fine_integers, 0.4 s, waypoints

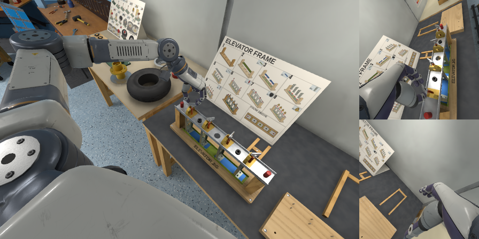R 391 -469 557, 0 0 -100, 100 0 0, 96, tips 15 -12 123, 21 106 124, 4 106 125, -13 107 122, -28 104 102. L 521 252 243, -1 0 -100, -40 92 1, 22, tips 15 -28 124, 23 -65 125, 6 -65 125, -10 -40 66, -21 -39 59. Base. Camera 112 42 701, 51 34 -79, 56 -83 0
39105,-46913,55708,22222,22203,6,9600,1496,-1204,12306,2110,10565,12424,396,10633,12532,-1254,10669,12163,-2813,10436,10223,52057,25163,24334,6428,-30623,-83,2182,1504,-2849,12423,2347,-6525,12501,593,-6538,12509,-963,-4039,6581,-2134,-3870,5936,0,0,0

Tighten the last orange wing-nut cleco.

39164,-46968,55642,22228,22206,-5,9600,1492,-1201,12307,2112,10562,12425,393,10631,12533,-1256,10666,12164,-2814,10434,10224,52057,25023,24242,15127,-27465,-41,2148,1510,-2814,12404,2348,-6520,12502,673,-6481,12494,-964,-4048,6556,-2117,-3870,5946,-2,-1,1
